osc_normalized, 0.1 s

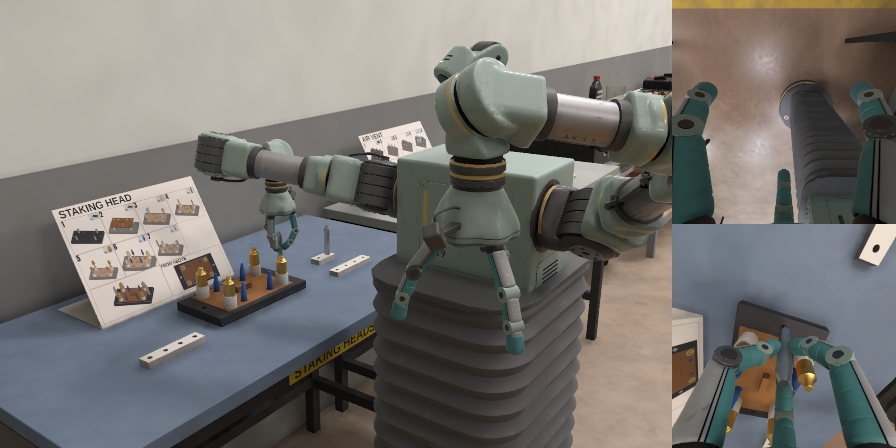R -90 -642 108, 0 0 -100, 20 98 0, 9, tips 0 -12 146, 11 7 145, -11 6 146. L 487 230 366, 0 0 -100, 51 -86 0, 142, tips 0 82 147, 71 -41 147, -71 -41 147. Base. Camera 1139 570 698, -74 -61 -30, -63 77 -2

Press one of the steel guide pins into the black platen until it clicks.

[-0.003, -0.001, -0.006, 0.000, 0.000, 0.000, 1.00, 0.000, 0.000, 0.000, 0.000, 0.000, 0.000, 0.000, 0.000, 0.000, -0.002, 0.000, 0.001, 0.000, 0.000, 0.000, -1.00, 0.000, 0.000, 0.000, 0.000, 0.000, 0.000, 0.000, 0.000, 0.000, 0.000, 0.000, 0.000]
